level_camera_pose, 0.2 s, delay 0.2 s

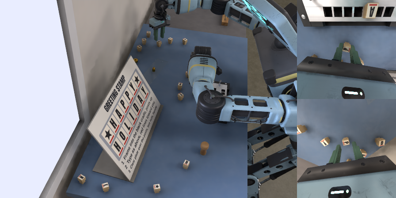R 81 971 1507, 0 100 0, -78 0 -63, 35. L 248 1002 1104, 0 100 0, -44 0 -90, 23. Base. Camera 1033, 2 69 72, 100 -2 0
R520743627500600500422500437035 L562751526500600500456500410023 B500500500

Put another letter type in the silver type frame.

L562748526500600500456500410010
